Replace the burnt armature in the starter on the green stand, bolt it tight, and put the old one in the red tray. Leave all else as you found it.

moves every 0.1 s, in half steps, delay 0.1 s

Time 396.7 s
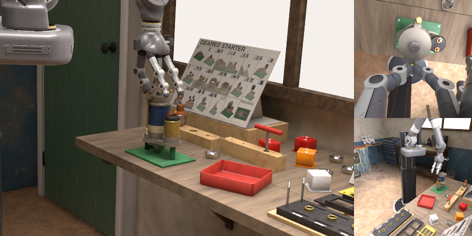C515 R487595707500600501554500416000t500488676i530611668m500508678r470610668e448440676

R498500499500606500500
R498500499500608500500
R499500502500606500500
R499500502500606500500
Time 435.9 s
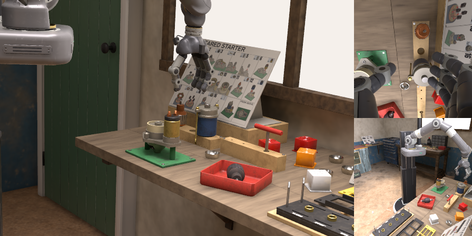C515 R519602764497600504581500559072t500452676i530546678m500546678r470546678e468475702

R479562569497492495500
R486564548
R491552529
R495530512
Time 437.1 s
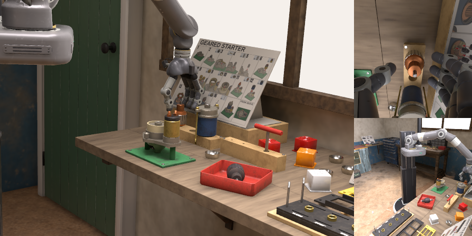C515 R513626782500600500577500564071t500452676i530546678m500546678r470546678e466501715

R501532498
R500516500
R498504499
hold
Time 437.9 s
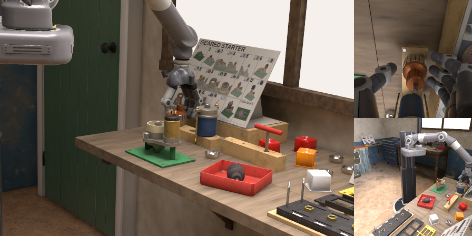C515 R514634781500600500576500564064t500455676i530542678m500542678r470542678e467507716

Rt500513500i500488500m500500499r500487500
Rt500513500i500488500m500501499r500487500
Rt500500499i500488500r500487500
Rt500502499i500496500m500498500r500497500
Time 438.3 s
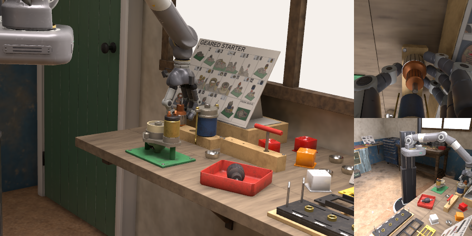C515 R513634781500600500576500564048t500469677i530525678m500539678r470524679e467506716

Rt500511496i500498498m500490498r500498498
Rt500523492i500495496m500485497r500495496
Rt500530489i500490496m500482496r500489495
Rm500481496
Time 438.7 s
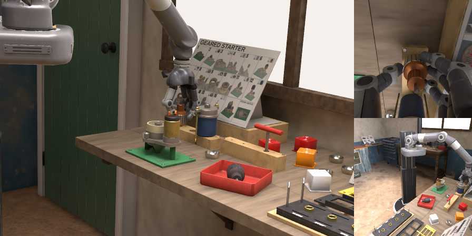C515 R513634781500600500576500564046t500470676i530522677m500539678r470521677e467507716

Rm500480496
Rt500526490i500490497m500479495
hold
R502496501r500492498
R502476501
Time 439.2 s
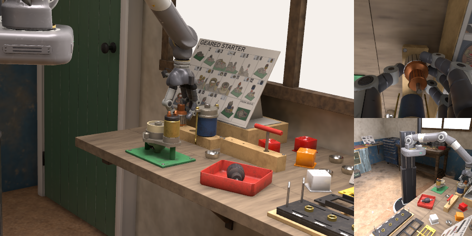C515 R513634781500600500576500564045t500471675i530522677m500539678r470519676e467507716

R501450498
R496422483
R490410463
R483420436
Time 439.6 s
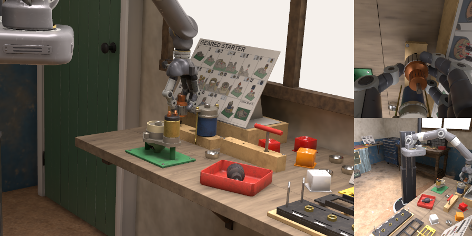C515 R513622779500600500576500564045t500472675i530522677m500539678r470519677e466498715

R477442413500500500500
R473456402
R471458400500502500500e482412453
R473458399
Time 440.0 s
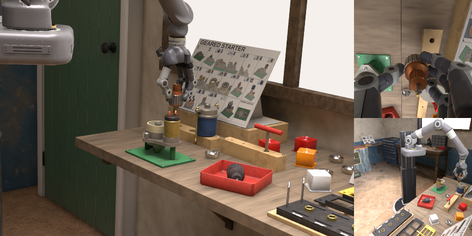C515 R508611760501600501576498564045t500472675i530522677m500539678r470519677e463475705

R471460398500500500500
R472464396
R472470393500500500500
R472486393
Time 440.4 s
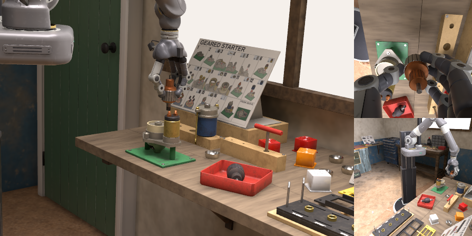C515 R500602734502600503577497564045t500472675i530522677m500539678r470519677e459454689

R471502395
R475510411
R483510433
R491506464
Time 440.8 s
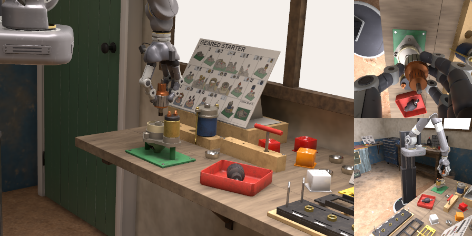C515 R495604715502600503577497564045t500472675i530522677m500539678r470519677e459448681

R496500489
hold
hold
R498498499
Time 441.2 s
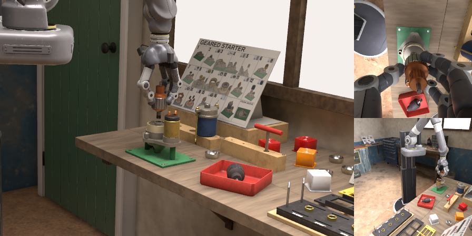C515 R494605714502600502577497564045t500472675i530522677m500539678r470519677e459448681

R498500499
R498504499
R499506502500500497500
R499506502
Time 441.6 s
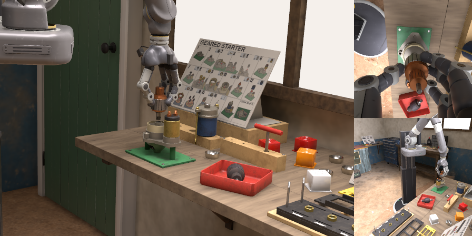C515 R494606714502600502577497564045t500472675i530522677m500539678r470519677e459449681

R498506499
R500506497
R500506497
R500506500
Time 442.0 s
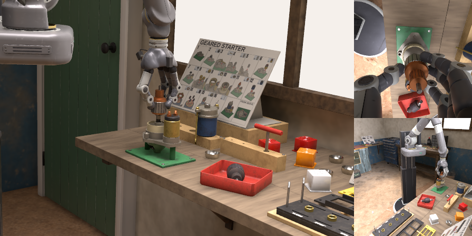C515 R494608714503600502577497564045t500472675i530522677m500539678r470519677e460450683

R500504500
R500504500
R501506498
R501506498
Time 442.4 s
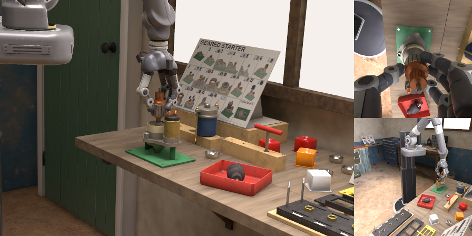C515 R494610714503600502577497564045t500472675i530522677m500539678r470519677e461452684

R500506497
R498506499t500525490i500491497m500478494r500492497
R498506499
R500506500
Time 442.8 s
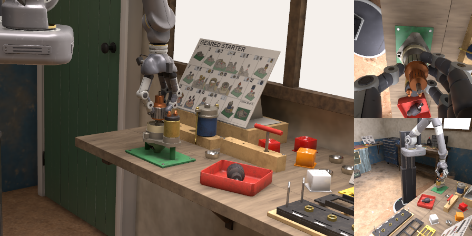C515 R494613713503600502577497564045t500472675i530522677m500539678r470519677e463454685

R500506500
R501506498
R498496499
hold
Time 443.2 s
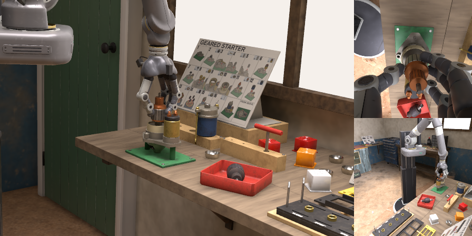C515 R494614713503600502577497564045t500472675i530522677m500539678r470519677e463454686

hold
R500496500
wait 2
R500498500t500520493i500493498m500482496r500494498
R500502500t500508498i500497499m500493499r500498499
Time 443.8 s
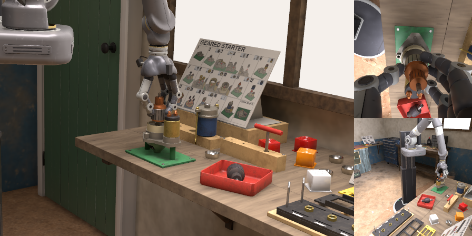C515 R494614714503600502577497564045t500472675i530522677m500539678r470519677e463454686

Rt500499500i500501500m500501500r500501500
R500496500t500498500i500502500m500502500r500502500
R503470503497500503500t500497500i500503500m500503500r500503500
R505436504496500505500t500497500i500504500m500504500r500504500
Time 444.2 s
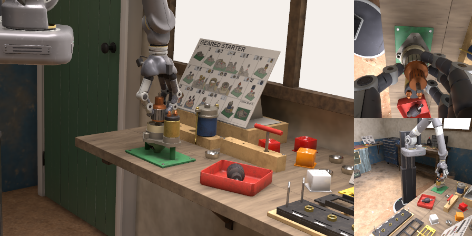C515 R495612714502600501577498564050t500468676i530524677m500542678r470522677e462453685

R506410505t500488500i500517501m500510500r500517501
R508406509499492502500t500495500i500510501m500503500r500512501
R528430532499464502500t500489500i500515501m500509500r500517501
R553462555499434502500t500484500i500517500m500514499r500519500
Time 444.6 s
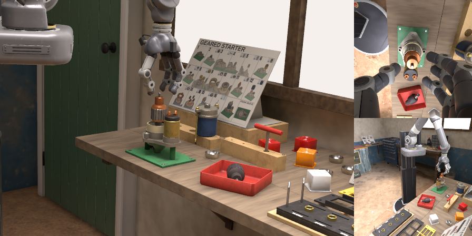C515 R496594716501600501572499569063t500462676i530536678m500548679r470534678e455445678

R570490569499418502500t500482500i500518500m500516500r500519500
R573504574499412502500m500509500
R572510573500410500500m500501500
R572514573501410498500m500495500r500503500
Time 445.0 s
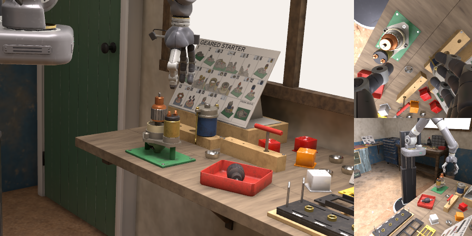C515 R511592731499600500517500599094t500445676i530553678m500562678r470553678e465451678

R572524570501416498500m500494500
R571536567501426498500m500494500
R566550561501438498500
R559558552501450498500
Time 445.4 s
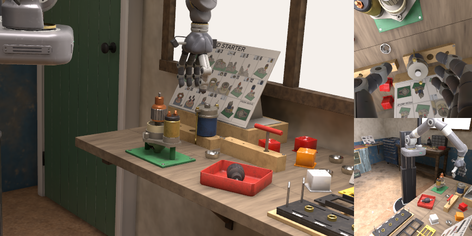C515 R529601748499600499452500588089t500444676i530554678m500555678r470554678e481473685

R546554541501464498500
R532542530503478497500
R516524516503488497500
hold
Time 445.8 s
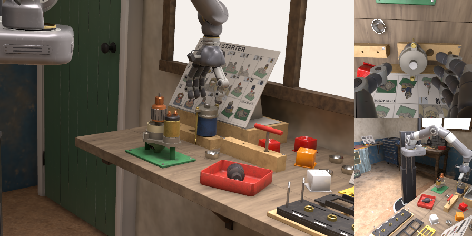C515 R537610754499600499436500577088t500444676i530554678m500555678r470554678e486486689

hold
hold
R502528501
R500558503500502500500
